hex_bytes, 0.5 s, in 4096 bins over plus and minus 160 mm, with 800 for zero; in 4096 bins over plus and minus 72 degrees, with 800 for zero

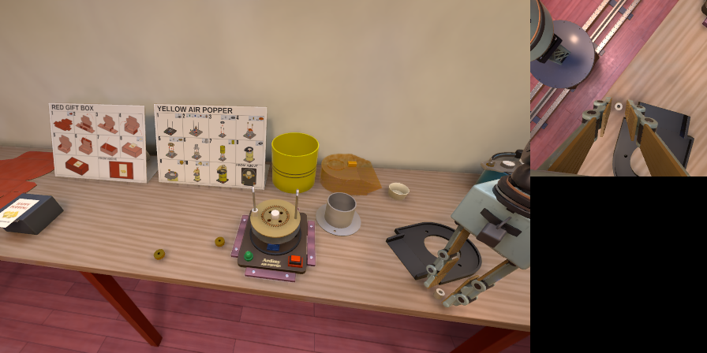R 365 511 250, -13 99 -6, -37 0 93, 31. Base. Camera 545, -2 62 78, 100 3 0

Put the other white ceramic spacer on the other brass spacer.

7FC8018137FB802800FFF800800800
